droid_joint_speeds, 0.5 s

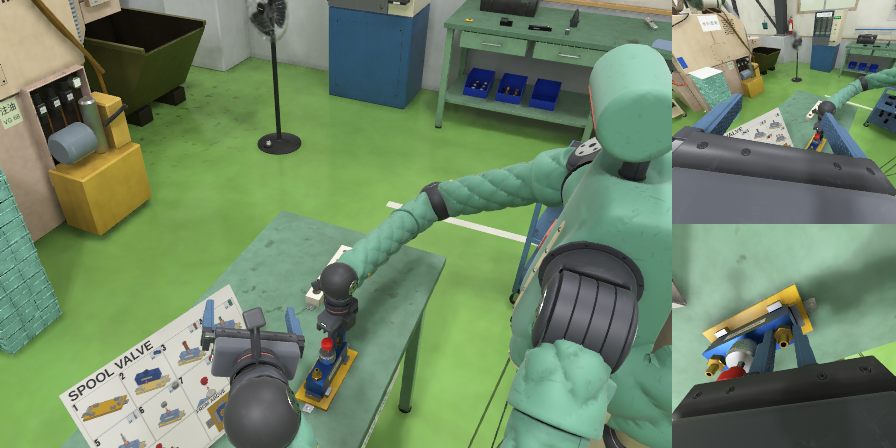R joints 50 24 -78 113 -126 97 95, 571 64 77, 0 1 -100, -22 -98 -1, 25. L joints 3 46 41 131 -71 75 -37, 532 458 567, 59 -78 -19, -80 -54 -27, 110. Torso joints 828. Base. Camera 174 921 1169, 34 -72 -60, -90 -43 1

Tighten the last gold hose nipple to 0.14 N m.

[0.00, 0.00, 0.00, 0.00, 0.00, 0.00, 0.01, 0.65, 0.00, 0.00, 0.00, 0.00, 0.00, 0.00, 0.00, 0.00, 0.000, 0.000, 0.000, 0.000]
